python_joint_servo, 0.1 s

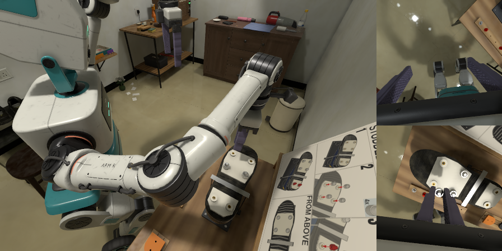R joints 118 39 -99 68 -72 107 -115, 530 -299 228, -1 1 -100, -58 -81 0, 18. L joints 154 4 -134 58 -22 105 -143, 433 81 387, 0 0 -100, 0 -100 0, 128. Torso joints 205. Base. Camera 251 -575 660, 25 67 -70, 93 -36 0
right.servo_j([2.064, 0.687, -1.731, 1.179, -1.260, 1.866, -2.014])
right.gripper.move(0.018)
left.servo_j([2.684, 0.062, -2.331, 1.009, -0.380, 1.826, -2.497])
left.gripper.move(0.128)
torso.move(0.205)
base.move(0.000, 0.000, 0.000)

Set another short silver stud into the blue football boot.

right.servo_j([2.025, 0.624, -1.741, 0.970, -1.317, 1.862, -2.240])
right.gripper.move(0.010)
left.servo_j([2.684, 0.062, -2.331, 1.011, -0.379, 1.825, -2.497])
